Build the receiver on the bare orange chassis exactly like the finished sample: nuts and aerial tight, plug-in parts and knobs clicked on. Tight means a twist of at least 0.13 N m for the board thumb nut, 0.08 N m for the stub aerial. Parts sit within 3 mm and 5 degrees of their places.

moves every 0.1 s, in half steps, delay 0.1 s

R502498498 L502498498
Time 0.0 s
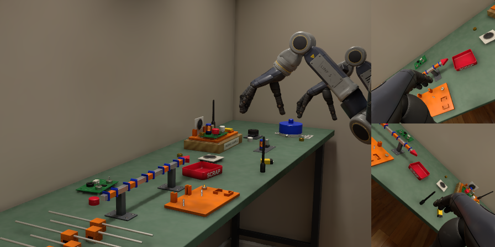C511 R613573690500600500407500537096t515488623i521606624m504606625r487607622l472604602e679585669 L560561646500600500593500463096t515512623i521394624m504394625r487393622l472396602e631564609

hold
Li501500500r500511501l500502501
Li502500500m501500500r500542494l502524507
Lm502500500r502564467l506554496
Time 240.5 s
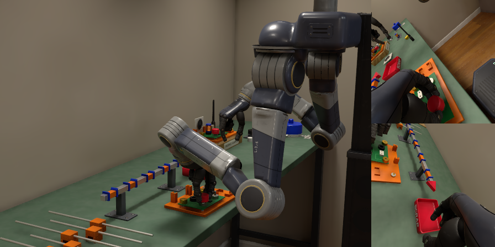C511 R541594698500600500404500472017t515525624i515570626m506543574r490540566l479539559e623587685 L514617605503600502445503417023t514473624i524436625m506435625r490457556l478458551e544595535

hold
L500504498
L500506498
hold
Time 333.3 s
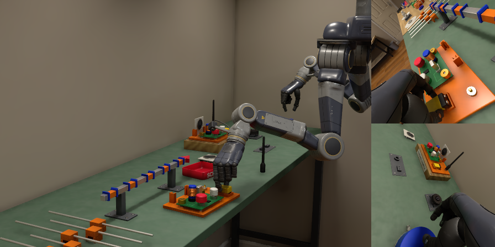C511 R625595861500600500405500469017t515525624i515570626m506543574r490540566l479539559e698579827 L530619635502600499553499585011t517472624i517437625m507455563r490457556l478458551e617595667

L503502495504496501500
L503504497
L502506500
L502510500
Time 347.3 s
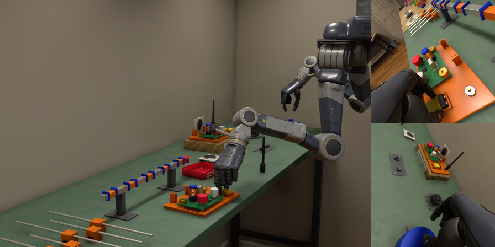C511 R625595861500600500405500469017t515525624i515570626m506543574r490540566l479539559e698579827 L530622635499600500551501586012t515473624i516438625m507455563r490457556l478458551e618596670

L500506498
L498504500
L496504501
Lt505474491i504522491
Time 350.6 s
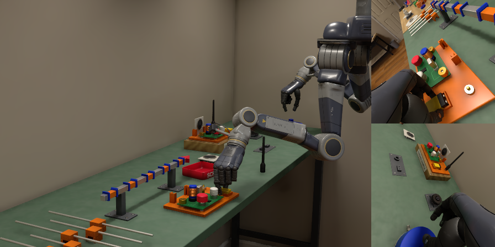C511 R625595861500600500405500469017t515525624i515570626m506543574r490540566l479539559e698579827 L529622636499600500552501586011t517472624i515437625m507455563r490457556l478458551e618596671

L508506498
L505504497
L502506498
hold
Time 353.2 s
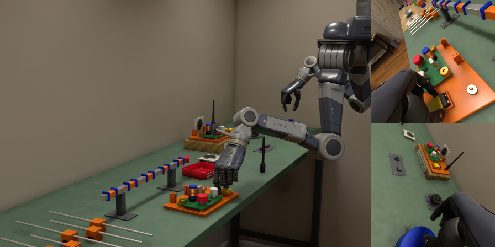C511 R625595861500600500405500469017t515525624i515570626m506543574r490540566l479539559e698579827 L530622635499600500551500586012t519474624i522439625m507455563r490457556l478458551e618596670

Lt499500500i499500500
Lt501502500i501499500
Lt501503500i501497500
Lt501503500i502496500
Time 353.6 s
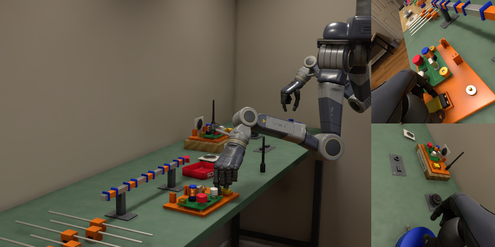C511 R624595861500600500405500469017t515525624i515570626m506543574r490540566l479539559e698579827 L530622635499600500551500586015t518476625i521437626m507455563r490457556l478458551e618596670

Lt499506500i499491500m500501503r500501502l500501502
Lt498504500i497492500m500501507r500501504l501503503
Lt497502500m499501509r500503505l501502505
Lt498499500i496498500r500501506l500501503
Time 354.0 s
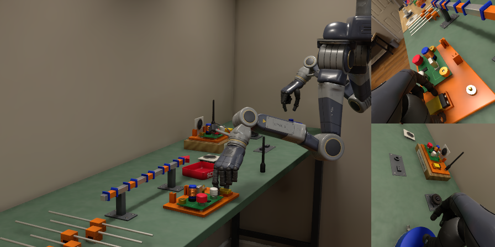C511 R624595861500600500405500469017t515525624i515570626m506543574r490540566l479539559e698579827 L530622635499600500551500586024t517481624i519428626m507457567r490458559l478460553e618596670

Li497499500m499500505l500500502
L501484496r500499504l500500502
L495458489500502500500r500500502
L493452487500512500500r500500502
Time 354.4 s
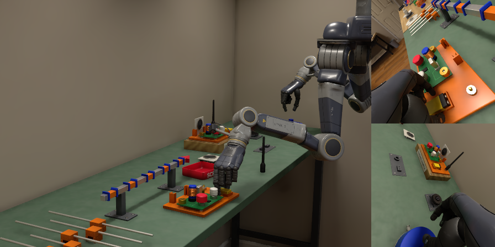C511 R625595861500600500405500469017t515525624i515570626m506543574r490540566l479539559e698579827 L530620635499600500552500586023t516480624i516427626m506457574r490459564l478461557e616595668

L496468493500526500500l500500502
L501482494500534500500
L499486496500538500500
L499488496500538500500l501500501
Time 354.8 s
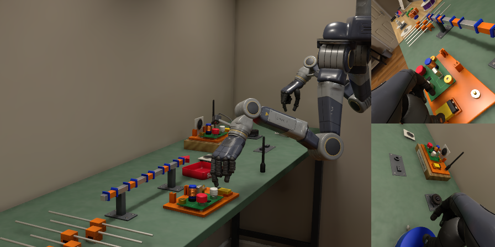C511 R624595861500600500405500469017t515525624i515570626m506543574r490540566l479539559e698579827 L528613633500600500568500574023t516480625i516426626m506457574r490459566l478461559e617595667

L499488496500536500500
L499488496500536500500
L499488496500538500500
L499488496500538502500
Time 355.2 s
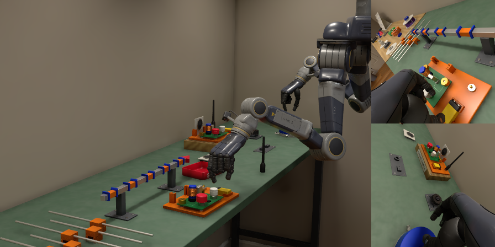C511 R624595861500600500405500469017t515525624i515570626m506543574r490540566l479539559e698579827 L528611633500600500586500551023t516480625i516426626m506457574r490459566l479461559e617594664

L499488494500536502500e494496493
L501490494500536500500e487498497
L500490498500538500500e487494488
L500488498500538500500
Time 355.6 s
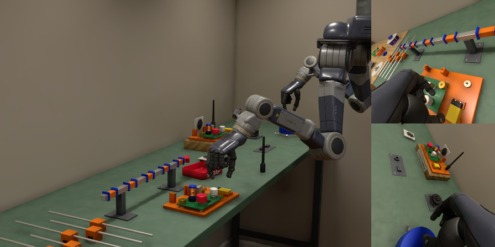C511 R625595861500600500405500469017t515525624i515570626m506543574r490540566l479539559e698579827 L527608632500600500597500525023t516480625i516426626m506457574r490459566l479461559e616593662

L499488494500536500500
L499488494500536500500
L499488496500538500500
L499488496500538500500
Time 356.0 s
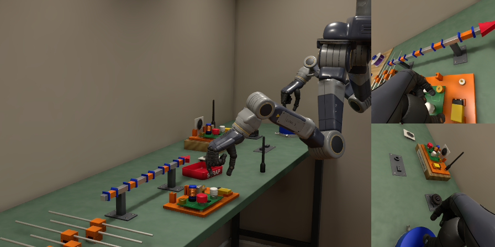C511 R625595861500600500405500469017t515525624i515570626m506543574r490540566l479539559e698579827 L527606631500600500600500497023t516480625i516426626m506457574r490459566l479461559e613590656

L499488496500536500500
L499488496500536500500
L499488496500536500500
L499488496500536500500
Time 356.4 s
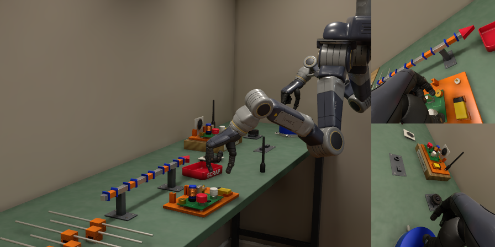C511 R624595861500600500405500469017t515525624i515570626m506543574r490540566l479539559e698579827 L526603630500600500595500469023t516480625i516426626m506457574r490459566l479461559e610586650

L500488498500538500500
L500488498500538500500
L499488496500536500500
L499488496500536500500
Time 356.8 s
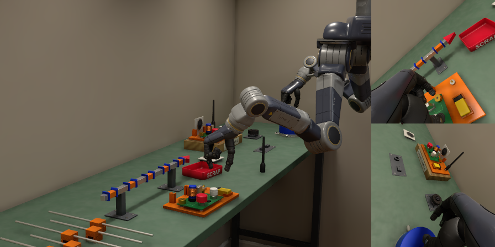C511 R624595861500600500405500469017t515525624i515570626m506543574r490540566l479539559e698579827 L526601630500600499582500443023t516480625i516426626m506457574r490459566l479461559e606580644

L499488496500538500500
L500488498500538500500e482462467
L500488498500536500500e482460467
L501488496500536498500
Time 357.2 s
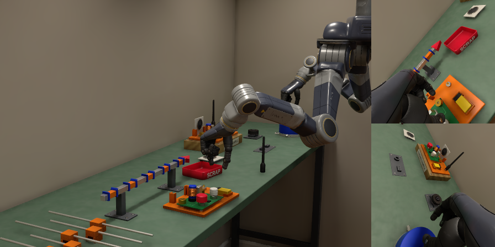C511 R624595861500600500405500469017t515525624i515570626m506543574r490540566l479539559e698579827 L525598629500600499562500422023t516480625i516426626m506457574r490459566l479461559e602573637

L499486496500536500500
L499486496500536500500
L500488498500536500500
L500490498500526500500
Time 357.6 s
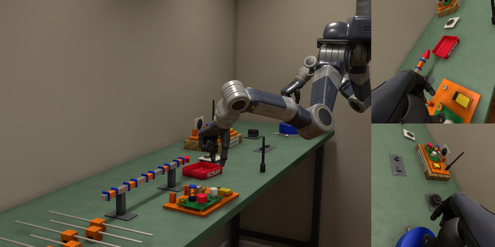C511 R624595861500600500405500469017t515525624i515570626m506543574r490540566l479539559e698579827 L524596628500600499538499408023t516480625i516426626m506457574r490459566l479461559e595565634

L502494500500512500500
hold
hold
hold
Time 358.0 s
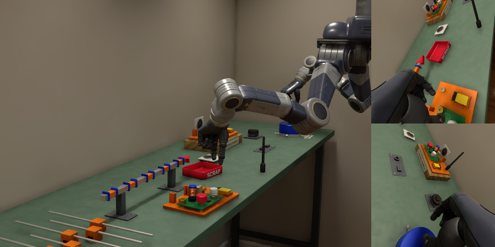C511 R624595861500600500405500469017t515525624i515570626m506543574r490540566l479539559e698579827 L524595628500600499530499405023t516480625i516426626m506457574r490459566l479461559e594564634

B501503500
B504511500
B507521500
B511532499
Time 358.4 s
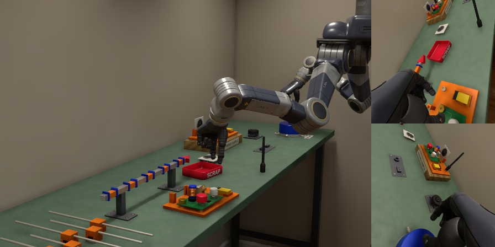C511 R622595859500600499405499469017t515525624i515570626m506543574r490540566l479539559e694579824 L522594626499600499530499405023t516480625i516426626m506457574r490459566l479461559e590564631

B514541499
B517549499
B519555499
B520559499
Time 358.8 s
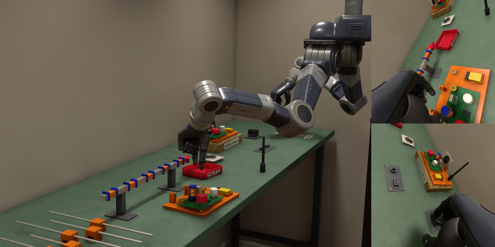C511 R605595843500600500405500470017t515525624i515570626m506543574r490540566l479539559e679579808 L505595610500600499530499405023t516480625i516426626m506457574r490459566l479461559e574564616

L502500498 B521560499
B521560499
B520559498
B519556498
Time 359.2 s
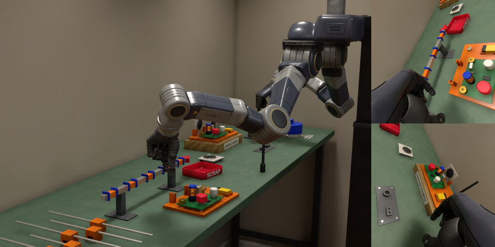C511 R585595823500600500405500470017t515525624i515570626m506543574r490540566l479539559e659579789 L483595591500600499530499404023t516480625i516426626m506457574r490459566l479461559e553564596

B518550499
B515543500
L505496505500500500500 B512535500
B509525499
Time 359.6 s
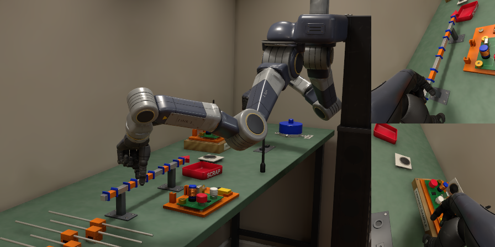C511 R570594809500600500405500470017t515525624i515570626m506543574r490540566l479539559e644579774 L468596577500600500529500404023t516480625i516426626m506457574r490459566l479461559e538564582

B505515499
hold
hold
hold
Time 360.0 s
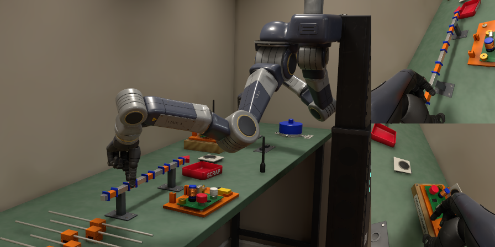C511 R568595807500600500404500470017t515525624i515570626m506543574r490540566l479539559e641579772 L465595575500600500529500404023t516480625i516426626m506457574r490459566l479461559e535564580

hold
hold
hold
hold
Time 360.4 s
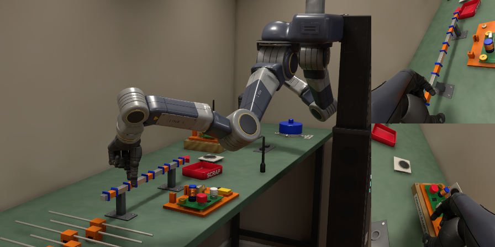C511 R568595807500600500404500470017t515525624i515570626m506543574r490540566l479539559e641579772 L465595575500600500529500404023t516480625i516426626m506457574r490459566l479461559e535564580

hold
hold
hold
R483506479495492497500t500493500i500507500
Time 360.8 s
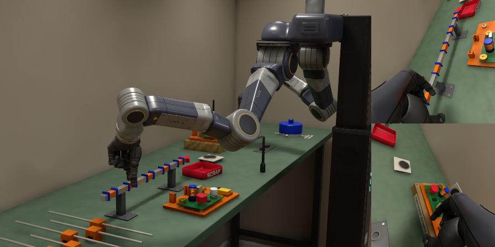C511 R568595807500600500404500470017t515525624i515570626m506543574r490540566l479539559e641579772 L465595575500600500529499404023t516480625i516426626m506457574r490459566l479461559e535564580

R461512455488482492500t500485500i500515500
R448518440485476489500t500477500i500523500
R442520433483474487500t500473500i500525499
R439522429482472485500t500477499i500521498
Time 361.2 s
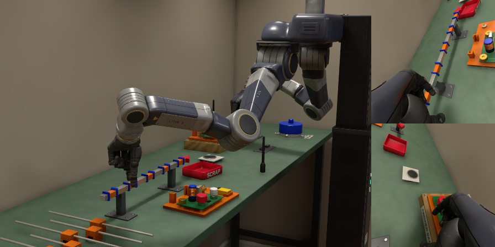C511 R557598794509599490411503455050t515503625i515593626m506543574r490540566l479539559e633578776 L465595575500600500529499404023t516480625i516426626m506457574r490459566l479461559e535564580

R439522427483472487500i500512498e442486527
R439522427481472488500i500504499e438486524
R439520427481472488500e429486520
R439520427481472488500
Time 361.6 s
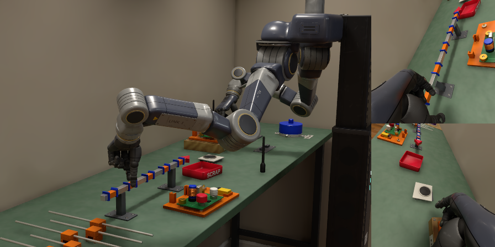C511 R544603778523595480424504436070t515489623i515604624m506543574r490540566l479539559e619575782 L465595575500600500529499404023t516480625i516426626m506457574r490459566l479461559e535564580

R439522427481474488500
R439522429483474487500
R439524429483474489500
R441530429488482492500
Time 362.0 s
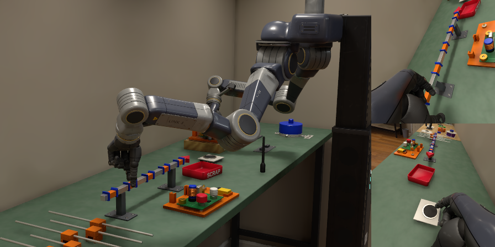C511 R530608762537589473439501421070t515489623i515604624m506543574r490540566l479539559e599571782 L465595575500600499529499404023t516480625i516426626m506457574r490459566l479461559e535564580

R446536432493490497500e436492479
R465540452
R483540477
R496526493
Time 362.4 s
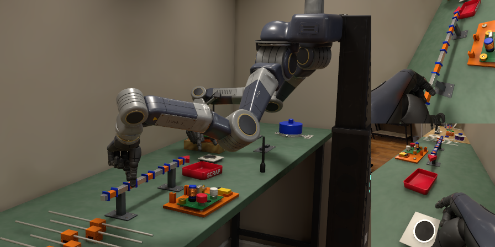C511 R521617751540587472443500418070t515489623i515604624m506543574r490540566l479539559e589571777 L465595575500600500529500404023t516480625i516426626m506457574r490459566l479461559e535564580

R502508500
hold
R502498502500500500500
hold
hold
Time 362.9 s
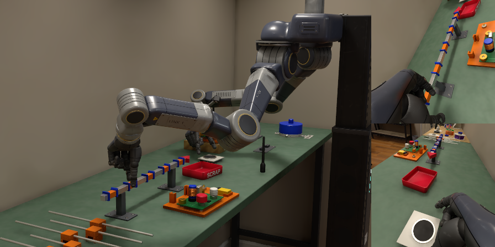C511 R521618751540587472442500418070t515489623i515604624m506543574r490540566l479539559e589572777 L465595575500600500529500404023t516480625i516426626m506457574r490459566l479461559e535564580

hold
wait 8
R502516502
R502532502
R502536500
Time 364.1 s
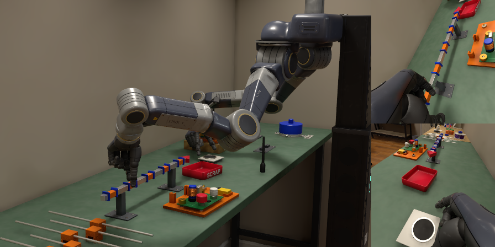C511 R521621751540587472442500418070t515489623i515604624m506543574r490540566l479539559e588572776 L465595575500600500529500404023t516480625i516426626m506457574r490459566l479461559e535564580

R502530500
R502518502
hold
hold
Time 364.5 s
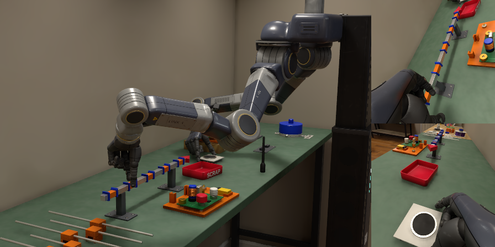C511 R521626751540587472443500418070t515489623i515604624m506543574r490540566l479539559e588573775 L465595575500600500529500404023t516480625i516426626m506457574r490459566l479461559e535564580

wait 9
Rt500509501i500492501
hold
Ri500492501
Rt500505500i500494500
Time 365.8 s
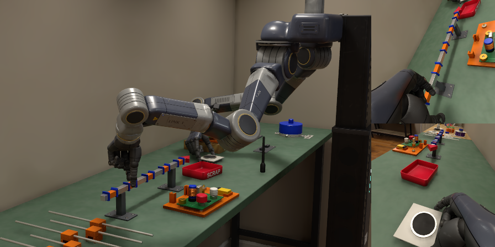C511 R521626751540587472442500418057t515497624i515596625m506543574r490540566l479539559e588573775 L465595575500600500529500404023t516480625i516426626m506457574r490459566l479461559e535564580

Rt500505500i500494500
Rt500506500i500495500
Rt499503500i500498500
Rt500514501i501487501m500500498r500500498l500500499
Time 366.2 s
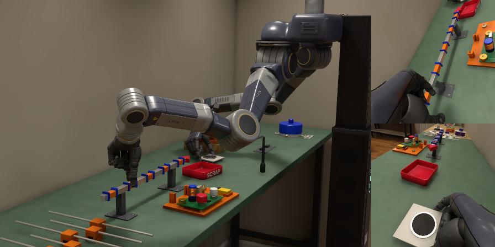C511 R521626751540587472442500418053t515500624i515592625m506543574r490540566l479539559e588573775 L465595575500600500529500404023t516480625i516426626m506457574r490459566l479461559e535564580

Rt501525500i502475500m500500497r500500497l500500497
Rt501532498i502469498m500500497
Rm500500497r500500497
Rt501532497i502470497m500500497r500500497l501501498
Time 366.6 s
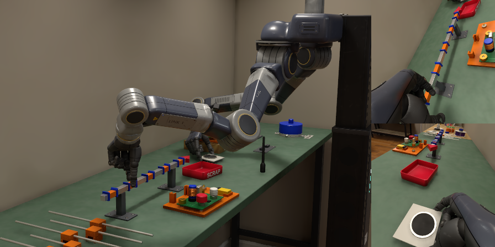C511 R521626751540587472442500418050t515502624i515590626m506543570r490540563l479539556e588573775 L465595575500600500529500404023t516480625i516426626m506457574r490459566l479461559e535564580

Rm500500497l501501498
Rm500500497r500500497l501501498
Rm500500497l500500498
R502496502m500500497r500501497l500500498
R504486501
R504474501m500500497r500501498l500501498
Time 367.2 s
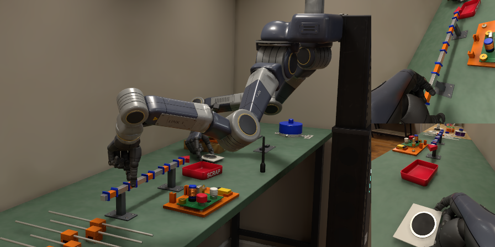C511 R521625751540587472442500418050t515502624i515590626m506544566r490540559l479540553e588573775 L465595575500600500529500404023t516480625i516426626m506457574r490459566l479461559e535564580

R502468500
R502470500m500501498r500501498
hold
hold
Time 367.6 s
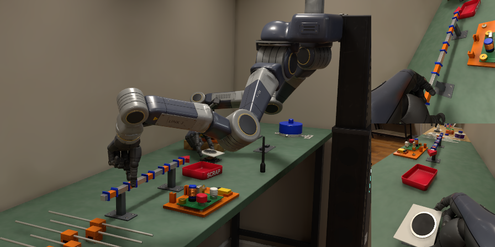C511 R521619751540587472442500418050t515502624i515590626m506544563r490541557l478541551e589572776 L465595575500600500529500404023t516480625i516426626m506457574r490459566l479461559e535564580

R502498502t503532497m500501500r499502499l500501499
hold
R502494498503500503500
R501482485509498514500
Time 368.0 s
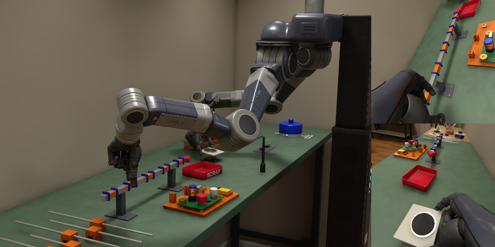C511 R521619751539588473443500418050t516502624i515590626m506545563r490543556l478542550e589572776 L465595575500600500529500404023t516480625i516426626m506457574r490459566l479461559e535564580

R500472473516498525500e536512506
R499466469519500529500
R499466469519500531500
R499468469519500531500
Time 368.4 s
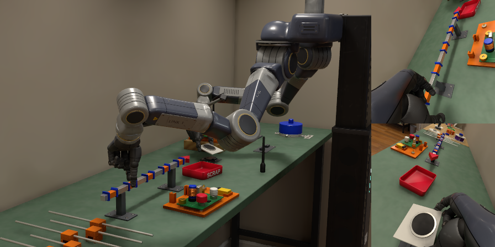C511 R519613745520597486443500418050t516502624i515590626m506545563r490543556l478542550e597576777 L465595575500600500529500404023t516480625i516426626m506457574r490459566l479461559e535564580

R499468469519498529500
R499468469519498529500
R499468469519500529500
R499468469517500529500
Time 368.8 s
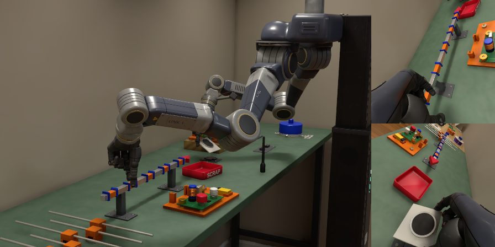C511 R518606739498600501444500417050t516502624i515590626m506545563r490543556l478542550e602579775 L465595575500600500529500404023t516480625i516426626m506457574r490459566l479461559e535564580

R498470472519498531500e516508497
R498470472519498531500
R499470469519498529500
R499470469519500529500
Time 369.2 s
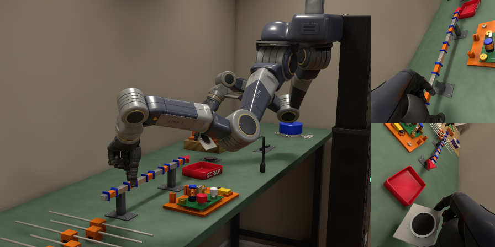C511 R516599733475596515445499417050t516502624i515590626m506545563r490543556l478542550e605581773 L465595575500600500529500404023t516480625i516426626m506457574r490459566l479461559e535564580

R500470471519500529500
R498472472519498531500
R498472472519498531500
R500472471519498529500
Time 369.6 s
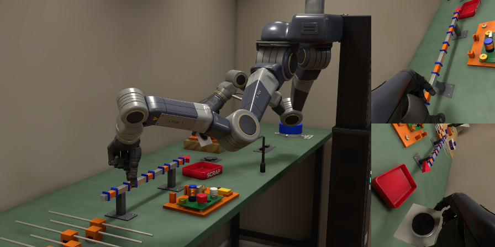C511 R514592727455584529446499416050t516502624i515590626m506545563r490543556l478542550e607584770 L465595575500600500529500404023t516480625i516426626m506457574r490459566l479461559e535564580

R497472470519498529500
R497472470519500531500
R498472472519500531500
R498472472519498531500
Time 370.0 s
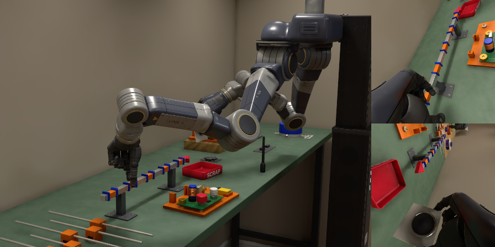C511 R512586720437567540446500416050t516502624i515590626m506545563r490543556l478542550e609588764 L465595575500600500529500404023t516480625i516426626m506457574r490459566l479461559e535564580

R499476476516498525500
R501486487509500514500
R502496498
hold
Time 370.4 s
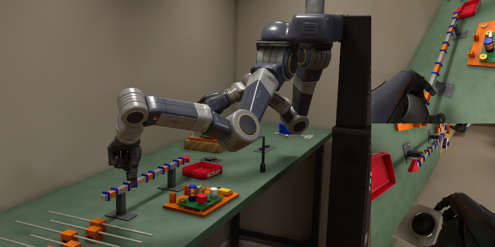C511 R511582717430556544447500415050t516502624i515590626m506545563r490543556l478542550e610590761 L465595575500600500529500404023t516480625i516426626m506457574r490459566l479461559e535564580

hold
hold
hold
B498503500
B495511500
